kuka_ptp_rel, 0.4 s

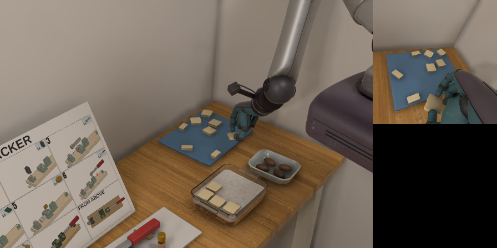R joints 20 73 23 122 18 -51 1, 447 45 83, 8 30 -95, 86 -51 -9, 15, tips 17 25 107, 17 67 108, 6 44 68, -10 41 61, -22 40 55. Torso joints 933. Camera -405 953 935, 63 -54 -55, -64 -77 3

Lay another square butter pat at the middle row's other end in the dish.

PTP_REL {A1 -4.36, A2 1.75, A3 0.54, A4 6.11, A5 -6.41, A6 -0.95, A7 -4.69}
GRIP(12.3)
